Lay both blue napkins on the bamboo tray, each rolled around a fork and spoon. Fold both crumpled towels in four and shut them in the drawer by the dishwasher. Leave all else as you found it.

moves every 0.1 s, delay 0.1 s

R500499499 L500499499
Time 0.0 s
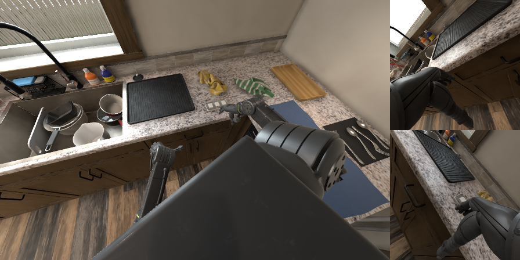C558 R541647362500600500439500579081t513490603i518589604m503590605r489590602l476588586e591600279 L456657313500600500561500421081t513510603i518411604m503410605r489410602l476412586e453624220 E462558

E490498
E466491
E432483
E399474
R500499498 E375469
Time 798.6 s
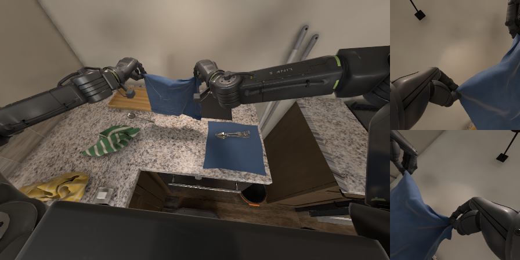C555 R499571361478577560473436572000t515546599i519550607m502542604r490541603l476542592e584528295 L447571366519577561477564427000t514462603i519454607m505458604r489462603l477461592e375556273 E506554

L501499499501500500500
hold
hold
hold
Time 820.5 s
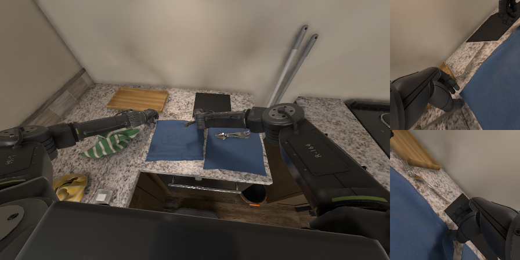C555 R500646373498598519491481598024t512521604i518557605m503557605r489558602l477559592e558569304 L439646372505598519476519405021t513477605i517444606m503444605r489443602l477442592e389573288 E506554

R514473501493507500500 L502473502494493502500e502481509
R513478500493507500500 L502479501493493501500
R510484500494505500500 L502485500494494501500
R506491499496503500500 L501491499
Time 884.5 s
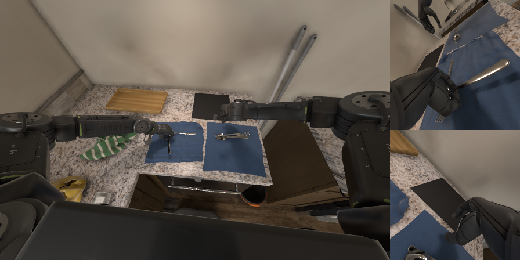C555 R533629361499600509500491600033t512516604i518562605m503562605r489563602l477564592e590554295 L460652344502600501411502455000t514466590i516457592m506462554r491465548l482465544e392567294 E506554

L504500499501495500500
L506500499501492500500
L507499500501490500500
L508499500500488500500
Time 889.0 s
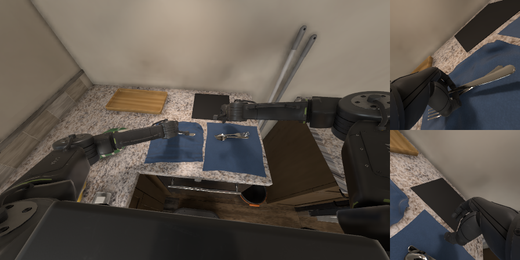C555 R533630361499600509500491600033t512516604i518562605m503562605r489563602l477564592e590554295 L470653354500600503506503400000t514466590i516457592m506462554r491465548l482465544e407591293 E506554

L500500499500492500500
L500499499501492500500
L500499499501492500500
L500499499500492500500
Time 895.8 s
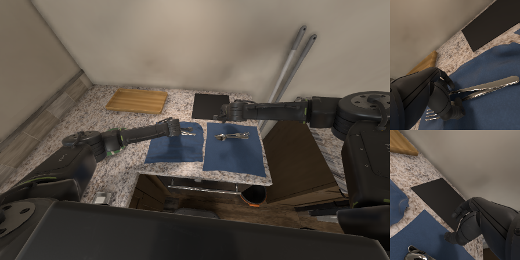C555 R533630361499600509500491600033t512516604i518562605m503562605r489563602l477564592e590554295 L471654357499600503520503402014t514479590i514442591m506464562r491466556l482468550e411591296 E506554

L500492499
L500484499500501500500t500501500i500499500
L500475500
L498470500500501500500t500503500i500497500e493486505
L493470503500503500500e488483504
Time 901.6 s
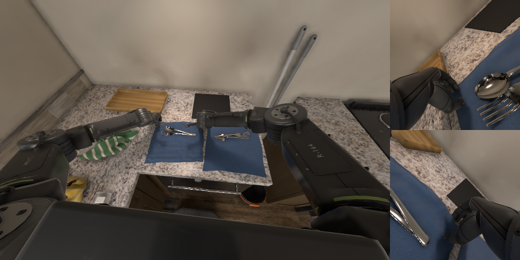C555 R503652364500600501500499600032t512517604i518561605m503561605r489562602l477564592e559571304 L443653368500600501494501400019t513473603i517443604m504441605r490437602l477436592e396581290 E506554

hold
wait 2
R502499499
hold
hold
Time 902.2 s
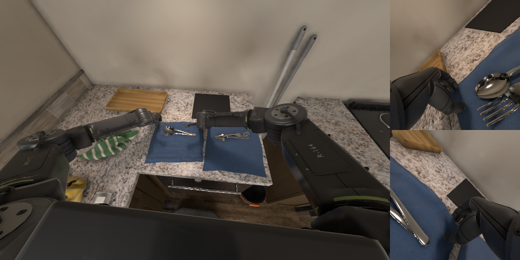C555 R503652364500600501500499600032t512517604i518561605m503561605r489562602l477564592e559571304 L443653368500600501494501400032t512483605i517439605m504438605r490437602l477436592e396581290 E506554

R502499498
hold
hold
hold
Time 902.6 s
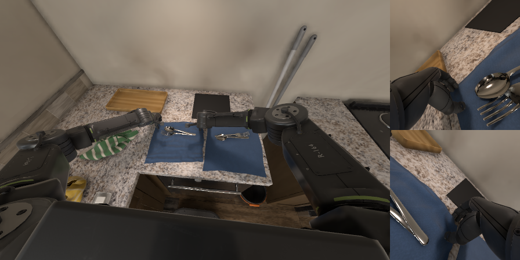C555 R504652364500600501500499600032t512517604i518561605m503561605r489562602l477564592e559571303 L443653368500600501494501400032t512483605i517439605m504438605r490437602l477436592e396581290 E506554

R500500498
R499501498500501500500 L501500498500499501500
R499502497 L501501498
R499502497
L500501499
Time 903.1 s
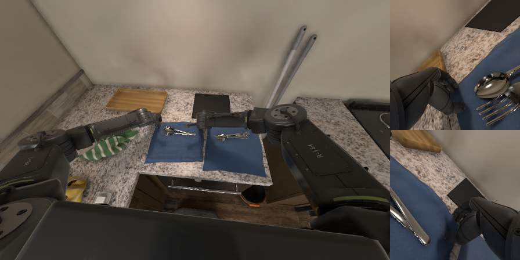C555 R503653364500600501501499600032t512517604i518561605m503561605r489562602l477564592e559571303 L443653368500600501495501400032t512483605i517439605m504438605r490437602l477436592e396582290 E506554

R500501498
hold
L501499499
hold
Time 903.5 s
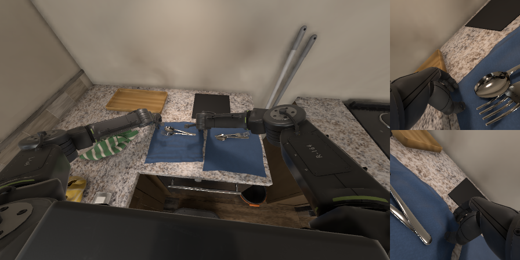C555 R503653364500600501501499600032t512517604i518561605m503561605r489562602l477564592e559571303 L443653368500600501495501400032t512483605i517439605m504438605r490437602l477436592e396582290 E506554

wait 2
R501500499
R501501499 L501501499
R501503499 L501503499
R501503498 L501504499
R501504498 L501505498
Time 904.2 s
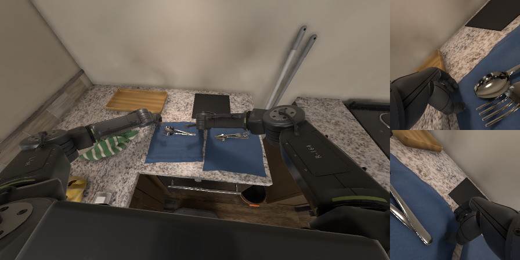C555 R503654364500600501501499600032t512517604i518561605m503561605r489562602l477564592e558572303 L443654368500600501495501400032t512483605i517439605m504438605r490437602l477436592e396582291 E506554

R501504499 Lt501500500
hold
Rt500498500 L500504500
hold
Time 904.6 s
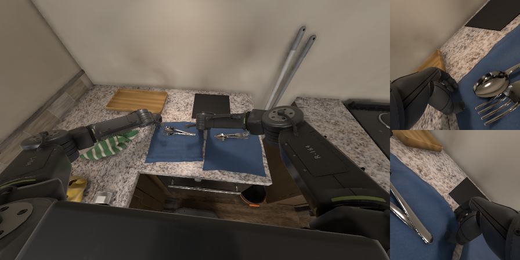C555 R503654365500600501501499600031t512518604i518561605m503561605r489562602l477564592e558573304 L443654369500600501495501400031t512482604i517439605m504438605r490437602l477436592e397583292 E506554

hold
R501503499t500498501 Lt502501501i501499501m500500501
Lt502501500
hold
Lt502501500
hold
R501503499 L501504498i500498500m499498500
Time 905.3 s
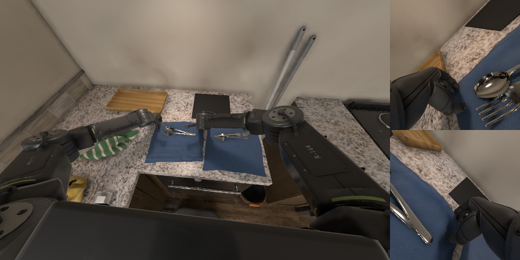C555 R503654365500600501501499600031t513518604i518561605m503561605r489562602l477564592e558572304 L443654369500600501495501400031t513483604i518439605m504439605r490437602l477436592e397582292 E506554

Rt500497501
Lm499498501
Li500498500
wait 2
Rt500496500
R501503499
hold
Rt500502500i500499500r500496500l500495500 Lt501497500i500501500m500501500r500504500l500504500
Rt501511498i500495499m500498499r500495500l500494500 Lt501486497i500507499m501504499r500506500l500506500
Rt502522494i500489498m500494499 L500503499t502474492i500513497m501507498
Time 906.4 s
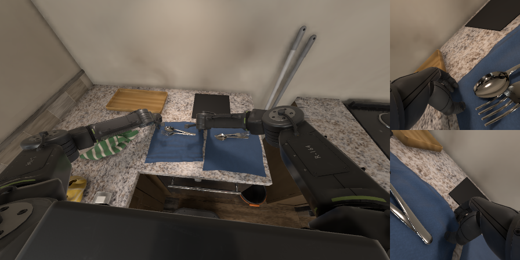C555 R503654364500600501501499600031t513518604i518561605m503561605r489561602l477563592e558572304 L443654369500600501495501400032t513483604i518438605m503439605r490438602l477437592e397582291 E506554

R501503500501500500500t503532487i499484495m500491497 L500503500t504467486i499518495m501510497r500504500l500503500
Rt503528487i499485495m500491498r500497500l500497500 L501503500t503475488i499516495m500509498r500504500l500504500
R501501499501500500500t501514494i500491497m500493499r500496500l500496500 L501502499t501490496i500509497r500505500l500505500
R501501499t501507498i500493499r500495500l500496500 L501503498501500500500t501495499i500508498m500503500r500505500
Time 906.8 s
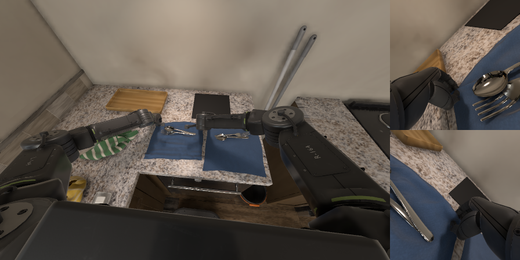C555 R503655364500600501501499600000t514540598i517550602m503553602r490556602l477558592e558573303 L443654369500600501495501400000t514459597i517449603m504448602r490445602l476443592e397583291 E506554

R501502500501500500500t501503500i500493499m500499501r500495500l500496500 L500503499t500499501i500506499m500502501r500504500l501504500
Rt500500501i500494499r500496500l500496500 Lt500501502r500503500l501503500
Rt500498502i500496500m500500501r500496500l500496500 L501504500t499504503i500504500m500501501r500503500l500503500
R500504500t500497502i500497500m500500501r500498500 L501505500500500500500r500503500l500503500
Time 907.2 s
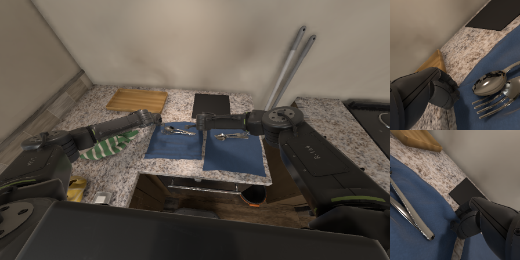C555 R503654365500600502501498600000t514540599i517550604m503550603r490550602l477553592e558573304 L443654369500600502495502400000t514459599i517449604m504450604r490450602l477448592e397583291 E506554

R500504500501500500500t500493503i500500501m500501501r500501500l500501500 Lt499505503i500502500
Rt499492503i500503501m500502501r500501500l500501500 L500504499501500500500t500499500i500503499m500501500r500502500l500502500
R500503499501500500500t500499501i500501501m500501501r500499500l500499500 Lt500499500i500503500
R500503499501500500500t501508498i500498499m500499500 L500504499501500500500t501492497i500506499m500502500
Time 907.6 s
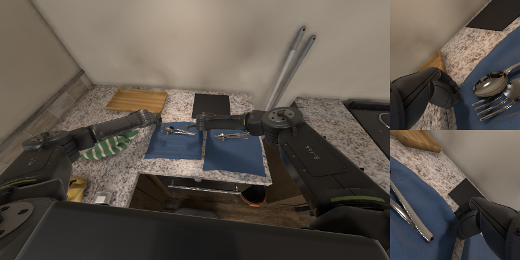C555 R503654365500600504501496600001t513535602i517548604m503550604r489550602l477551592e558573304 L443654370500600503495503400000t514463601i517451604m504452604r490453602l477451592e397583291 E506554

Rt502516493i500493497m500496499 L501505499501500500500t502487494i500509497m500504499
R500503500502500500500t503524486i499487494m501493497r500498500l500498500 L501505499501500500500t503478488i500514494m500507498r500501500l500501500
Rt503522487i499487495 L500504499501500500500r500502500l500502500
Rt504523486i499486494m500495498 L500504499501500500500t503476486i499516493m500507497
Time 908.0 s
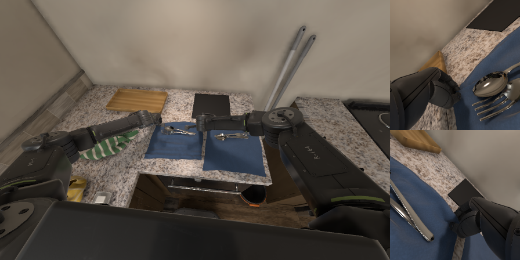C555 R503655365500600505501495600000t513539601i517548603m503547603r490548602l477549592e558574304 L443654370500600505495505400000t514463601i518452604m504453604r490454602l477452592e396583291 E506554

R502503500501500499500i500485494 L501504499501500500500t503476486r500502500l500502500
Rt505524486m500495498r500499500l500499500 L501504500i496517493m500505498
R502503501i500484494m501494498 Lr500502500l500502500
R502503501500500500500r500499500 Lt502477486m501506498
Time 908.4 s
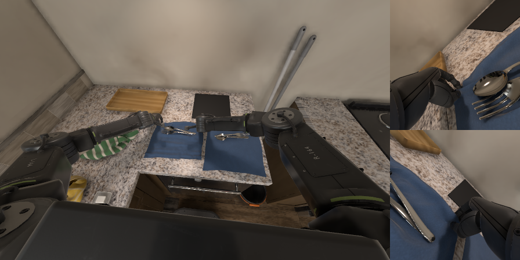C555 R503655365500600507501493600000t512540601i517548604m503547603r490546602l476548592e558574304 L443654370500600507495507400000t515459600i524453604m503456603r490456602l476454592e397584291 E506554

Rt506523485r500499500l500499500 Li492513494r500502500
R502504499t507524485i503483493m500493497r500499500 L501504499i492513494m501507497l501501500
Rr500499500l500499500 Li493515493m501508497
Li497518492l500501500
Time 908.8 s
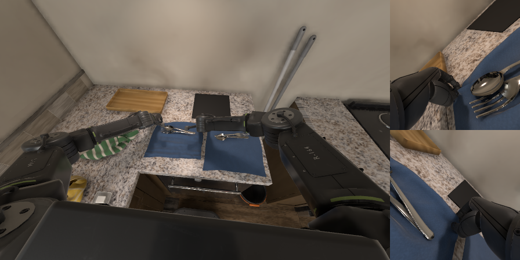C555 R503654366500600507500493600000t510540601i514548604m503547604r490545602l476547592e558574304 L444654370501600507495507400000t511456599i519453605m503453604r490458602l476456592e397584291 E506554

Rr500499500 Lr500501500
Rt507525485 Lt506480487m501511495l500501500
hold
Rl501499500
Ri502482493m501492497
R501504500
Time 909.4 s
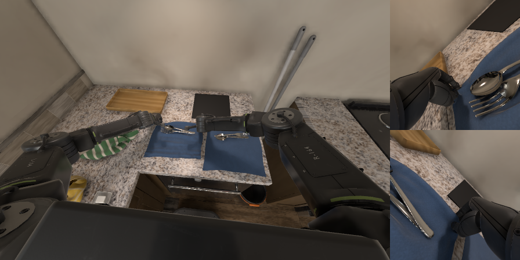C555 R503654366500600508501492600000t510540601i514549604m503547604r490544602l477546592e558574304 L443654371500600507495507400000t511456600i520454605m503453605r490459602l477457592e396584291 E506554

hold
Rt506523485m501491496r500499500l500499500 Lt506479487
Rr500498500
Rl500499500
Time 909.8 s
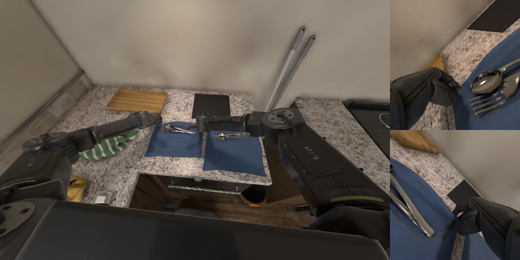C555 R503654366500600507501493600000t512544600i523543603m503546604r490544602l477545592e558574304 L443654371500600507495507400000t511456600i520454605m503453605r490459602l477457592e396584291 E506554

Rt505521486 Lm501512495
Li496518491
R500502499500500500500 L500504499500500500500
R500500498 L500502499
R500496498501500500500 L500498498501500500500
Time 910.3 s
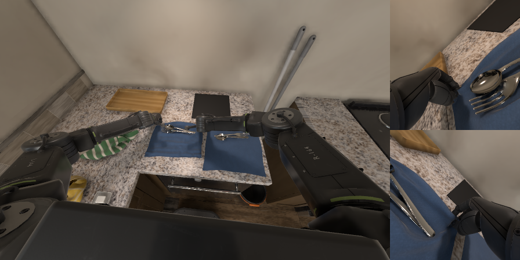C555 R503654366500600508501492600000t512545600i523543603m503547604r490542602l477544592e558574304 L443654370500600508495507400000t511456600i519453605m504452605r490459602l477457592e396584291 E506554

R501491498502500500500i493488494 L500493498502500499500
R501486498503500500500 L499489497503500499500
R502485497503500500500l500499500 L499487496t506479486i497519491r500501500l500501500
R501487496 L500488496502500500500
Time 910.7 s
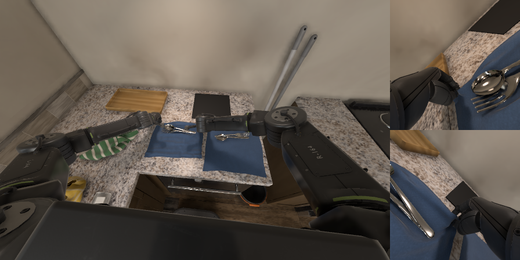C555 R503652364500600510501490600000t512546599i523542603m503548605r490542602l477544592e560573302 L443652369501600510495510401000t511456600i519453605m504452606r490459602l477457592e395583288 E506554

R502490497502500500500 L501490497502500500500
R502494498
L500497499
Lm500513494
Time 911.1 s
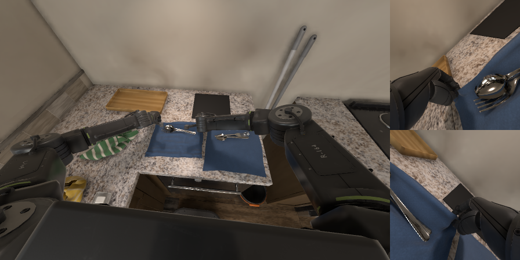C555 R503649364500599512501488599000t512546599i523542603m503548605r490542602l477543592e562571303 L443649369501599512495512401000t511456600i520454605m504452606r490460602l477458592e394582288 E506554

hold
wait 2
L501499499t507478486
R501499499 Li497519491
Ll500501500
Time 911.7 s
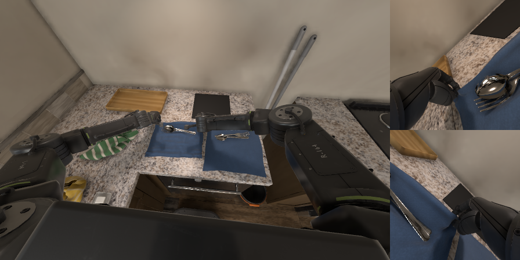C555 R503649364500599512501488599000t512546599i523542603m503548605r490542602l477543592e562571303 L443649369501599512495512401000t510456600i519454605m501453606r490460602l477458592e393582287 E506554

Li497520490r500501500
Lm503513494
hold
Lt507477485
hold
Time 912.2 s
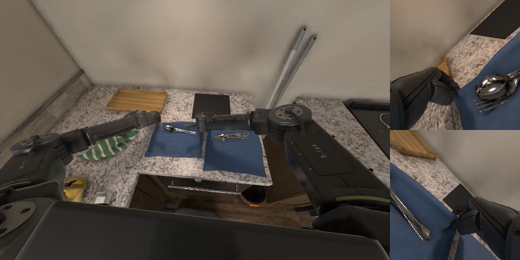C555 R503648364500599512501488599000t512546599i523542603m503548605r490542602l477543592e562571303 L443649369501599512495512401000t511456600i519454606m503453606r490461602l477459592e393582288 E506554

hold
hold
Lm501514493
hold
hold
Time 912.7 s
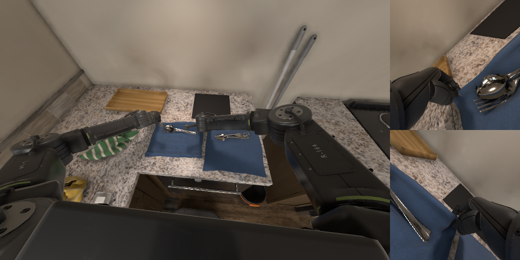C555 R503648364500599512501488599000t512546599i523542603m503548605r490542602l477543592e562571303 L443649369501599512495512401000t510456600i519453606m501453606r490461602l477459592e393582288 E506554

Li497521490r500501500l500501500
hold
hold
hold
Lt507476484
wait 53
Rm501489495
hold
hold
hold
hold
hold
hold
hold
hold
hold
hold
hold
hold
hold
hold
R501497497501499500500 L500496497501499500500
R501495495503499500500 L500494495503499500500
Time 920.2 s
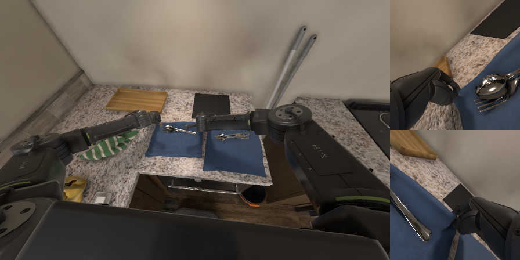C555 R503649364500599512501488599000t512547599i523542603m502548605r490542602l477543592e562571303 L443649369501599512495512401000t510456601i519454606m500454606r490462602l477460592e393582288 E506554

R501493491505499500500 L500491492505500500500
R501492488507500500500 L500489489507500500500
R500493486507500501500e507499499 L500489487508500500500
R500494485508500501500e506500499 L500492486508500500500
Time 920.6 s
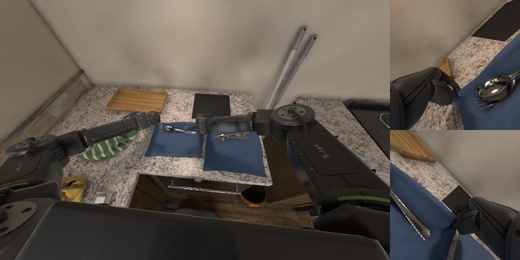C555 R503647362500599516500484599000t512547599i523542603m502548605r490542602l477543592e564571303 L443647367501599516495516401000t510456601i519454606m500454606r490462602l477460592e391582285 E506554

R500496484508500500500 L500494485508500500500
R500497483508500500500t505519487 L499496484508500500500
R500499482508500500500 L499497483508500500500
R501499482508500500500 L499498482508500499500
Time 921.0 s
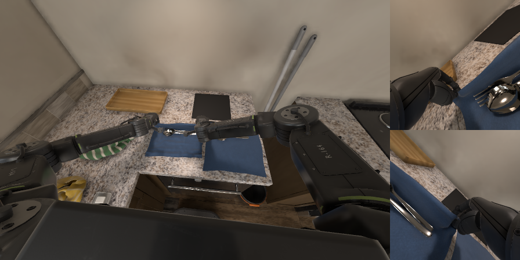C555 R503645358500597525500475597000t512547599i523542603m502548605r490542602l477543592e566571302 L443644363501597525495525403000t510456601i519454606m500454606r490462602l477460592e388583281 E506554

R501501482508500500500 L500500482508500499500
R501503483508500500500 L500502483508500499500
R500505484508500500500 L500505483508500500500
R500506485507500500500r500499500 L500506484507500500500
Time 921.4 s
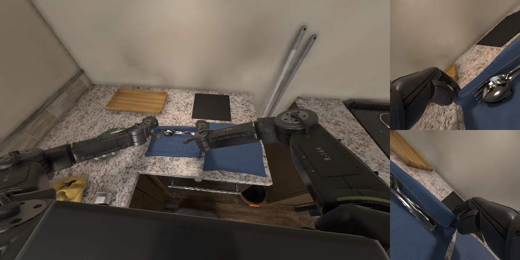C555 R503645353500594534500466594000t512547599i523543603m502548605r490542602l477543592e567574301 L442644358502594534496534406000t510456601i519454606m500454606r490462602l477460592e386584276 E506554

R500508485507500500500e501518493 L500507484507500500500
R500508486507500500500e502520491 L499508486507500500500
R500509487507500500500 L499509487507500500500
R500508489506500501500 L500508489506500500500
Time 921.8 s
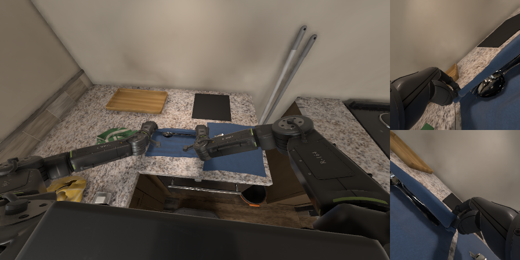C555 R502648348500591542500458591000t512547599i523543603m502548605r490541602l477543592e567579299 L442646353502591542496542409000t510456601i519454606m500454606r490462602l477460592e385586272 E506554

R500507492505500501500 L500507491505500500500
R501506494504500500500e500512494 L500506493
L500503496502500500500
hold
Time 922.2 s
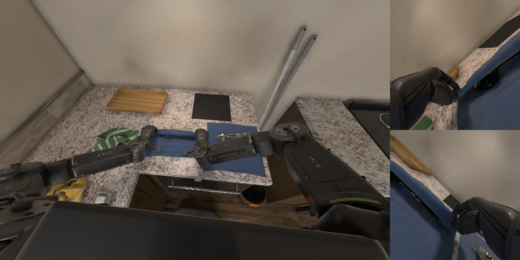C555 R502650346500588547500453588000t512547599i523543603m502548605r490541602l477543592e567584297 L442649351502588547496547412000t510456601i519454606m500454606r490462602l477460592e385588269 E506554

hold
hold
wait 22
R500500498500500501500 L501501498501501500500
R500501497 L501503497t507477485
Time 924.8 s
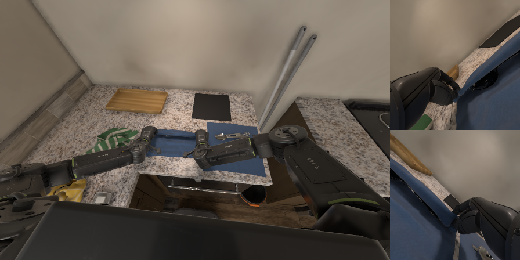C555 R502651346500588548500452588000t513548599i523543603m502548605r490541602l477543592e567585297 L442650350502588548496548412000t510456601i519454606m500454606r490462602l477460592e385589269 E506554

R500500497t503511493i494492496m502492496r500502500l500502500 Lt506484491i497515493m504510495r500497500l500497500
Rt501495502i494499500m501497499r500506500l500504500 Lt504501500i498505497m503503497r500493500l499494500
R501499498t500483505i496504501m501501499r500507500l500506500 L501500498t504513504i500498500m502498499r500490500l500490500
Rt501481506i496505501m501501500r500507500 Lt505515504i502498499m502499498r500493500l500493500
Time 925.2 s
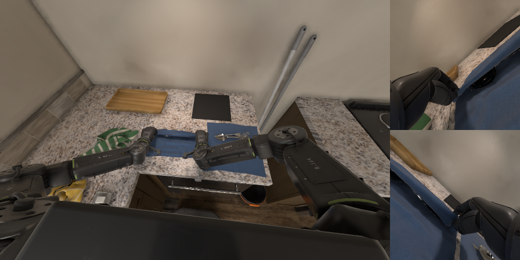C555 R502651345500588548500452588000t511547599i521546605m502548606r490544602l477546592e567585296 L442651350502588548495548413000t508457600i517453606m502451607r490458602l476456592e385589269 E506554

Rt502479506i497504500l500505500 Lt506516504i501497500m502500498r500494500l500495500
Rt502484504i497502500 Lt502509502i500498500l501497500
Rt500496501i499501500 Lt500502500i500499500
Rt500499500i500502501m500503500r500503500l500503500 Lt499502500i500497500m500497500r500496500l501495500
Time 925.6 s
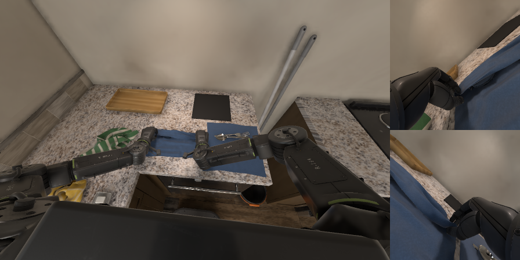C555 R502651345500588548500452588012t513525605i517550605m504549605r490550602l477551592e567585296 L442651350502588548495548413010t514473605i518451605m504451605r490450602l477450592e385589268 E506554

Rt500500499i501504500m500504500r500504500l500504500 Lt499502500i500496500m500496501r500496500l500495500
R501499498m500504500l500504500
Lm500498500r500498500
Rt500499500m500502500r500502500l500502500 L501499498t500501500i500498500m500498500r500498500l500499500
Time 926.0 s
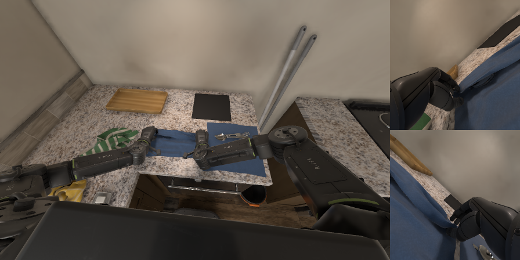C555 R502651345500588548500452588015t513525604i518553605m504553605r490553602l477555592e567585296 L442651350502588548495548413015t513475605i518447605m504447606r490447602l477445592e385589268 E506554

R500499497i500501500 L501499497i500499500l500499500
R500499495499500500500 L500499494499500500500e498496502
R500499490498500500500 L500499490498500500500
R499499486497500500500 L499499486497500500500
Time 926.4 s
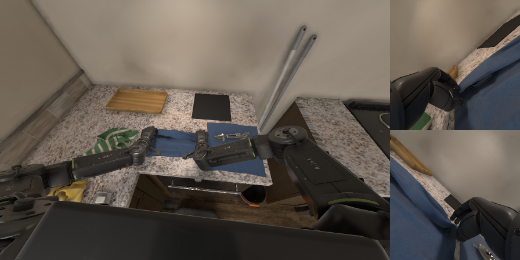C555 R502651344500588547500453588017t513524605i518554605m504555605r489555602l477557592e567586296 L442651349503588548495548412017t513475605i518446605m504445605r490445602l477444592e385589268 E506554

R498499482496500500500e507511492 L499499483496500500500
R499498482495500500500t500499500e512521484 L499498482495500500500t500501500i500499500
R499497482493500500500e516527477 L499497483494500500500
R501495484493500500500i500501500m500501500r500501500l500501500e515528475 L499495484492500501500m500499500r500499500l500499500
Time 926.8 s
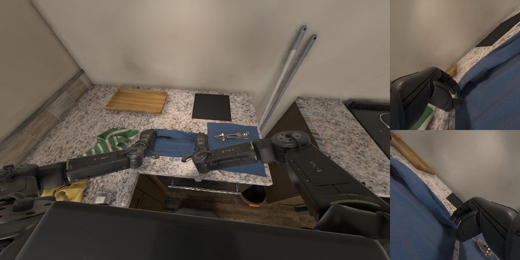C555 R501650339500590543500457590018t513524605i518554605m504555605r489555602l477557592e570588294 L442650344503590544495544410018t513476605i518445605m504445605r490445602l477444592e383586267 E506554

R500493486492500501500e513528473 L499493486491500501500t500501500
R501492487492500501500t500499500i500502500m500502500r500502500l500502500e510530471 L498491487491500501500t500502500i500499500m500498500r500499500l500498500
R500490489492500501500m500501500r500501500l500501500e506533467 L498490488491500500500r500499500
R501489490493500500500t500498500i500502500m500502500r500502500l500502500e501537461 L498489488492500500500t500502500i500498500m500498500r500498500l500498500
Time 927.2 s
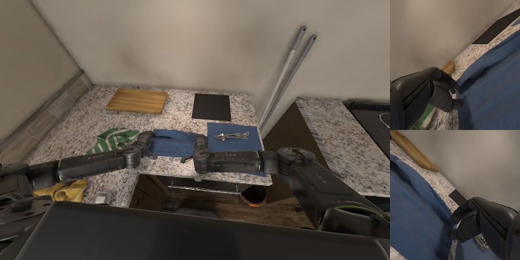C555 R500649334499594534500466594020t513523605i518556605m504556605r489557602l477558592e574598286 L441649339502594535495535406020t513477605i518444605m504444605r490444602l477442592e380583267 E506554

R499487491493500500500t500498500r500501500e492542455 L499488490492500500500
R502487492493500500500t500497500i500502500m500502500r500502500l500502500e484544448 L499487491493500501500t500502500i500498500m500498500r500498500l500498500
R503486494494500500500t500498500e476541448 L500486492493500501500
R505488495495500500500e471535451 L499486493494500501500i500498500r500499500
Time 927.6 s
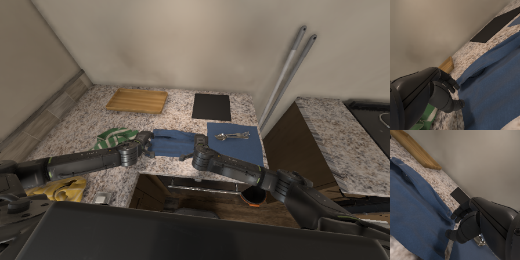C555 R500644331499597525500475597024t513521605i518558605m504558605r489558602l477560592e573611272 L440645336502597526495526404024t513479605i518442605m504442605r490442602l477440592e378578266 E506554

R505490496496501500500l500501500e471526460 L500489495495500500500i500499500l500499500
R504493497497501499500e474518470 L500491496496500500500
Re483510483
hold
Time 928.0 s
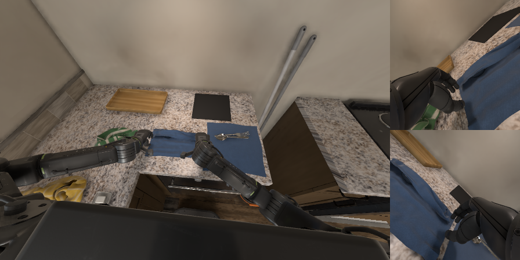C555 R502641330500598520500480598026t513520605i518558605m504558605r489559602l477561592e564621258 L440641334501598520495521402026t512480605i518441605m504441606r490441602l477439592e377575267 E506554

hold
hold
R499499498497500501500t500499500i500501500m500501500r500501500l500501500e482506487 L501501497497500500500t500501500i500499500m500499500r500499500l500499500
R499501495493501501500t500498500i500502500m500502500r500502500l500502500e463512473 L500503494493500501500t500502500m500498500r500498500l500498500
